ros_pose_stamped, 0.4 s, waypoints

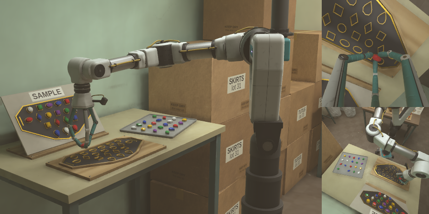R 660 -75 63, 0 0 -100, 49 87 0, 16, tips 0 -13 199, 13 7 199, -13 7 199. Base. Camera 156 1377 569, 14 -96 -23, -99 -15 0
pose: {position: {x: 0.6601, y: -0.0745, z: 0.0633}, orientation: {x: -0.253, y: -0.967, z: 0.002, w: 0.002}}
gripper: {position: 0.0161}
thumb: {thumb_x: 0.0000, thumb_y: -0.0135, thumb_z: 0.1986}
index: {index_x: 0.0129, index_y: 0.0074, index_z: 0.1991}
middle: {middle_x: -0.0131, middle_y: 0.0073, middle_z: 0.1991}
base: {forward: 0.0000, left: 0.0000, turn_left: 0.000}

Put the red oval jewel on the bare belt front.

pose: {position: {x: 0.6726, y: -0.0209, z: 0.0402}, orientation: {x: -0.272, y: -0.962, z: -0.004, w: 0.000}}
gripper: {position: 0.0020}
thumb: {thumb_x: 0.0000, thumb_y: -0.0095, thumb_z: 0.1976}
index: {index_x: 0.0040, index_y: 0.0031, index_z: 0.1961}
middle: {middle_x: -0.0031, middle_y: 0.0033, middle_z: 0.1961}
base: {forward: 0.0007, left: -0.0003, turn_left: 0.000}
